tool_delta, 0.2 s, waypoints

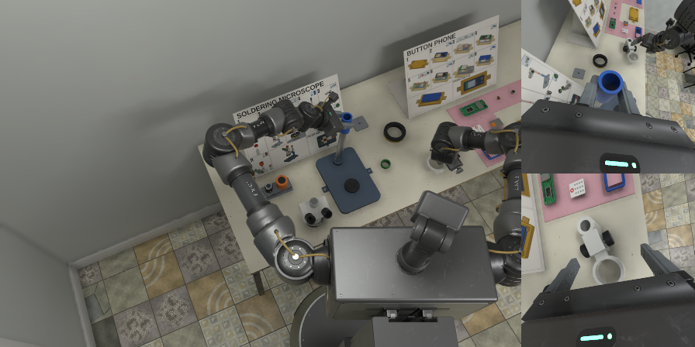R 622 1607 820, 42 84 34, 44 15 -89, 110. L 214 1383 855, 73 62 30, 38 -1 -92, 35. Base. Camera 1704, -5 90 43, 100 6 0

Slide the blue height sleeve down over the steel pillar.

R493475519502510468500 L501501500500500500488 B500500500
